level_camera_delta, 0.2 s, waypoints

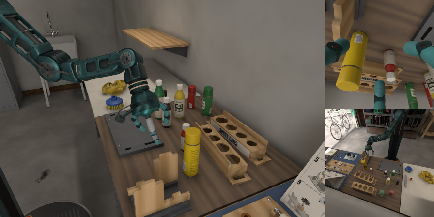R -32 417 627, 25 95 18, -15 -14 98, 82, tips 0 -55 153, 40 23 153, -40 23 153. Base. Camera 619, -1 47 88, 100 1 0

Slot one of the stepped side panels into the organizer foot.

R521490452491479486490t500508500i495497500m505497500
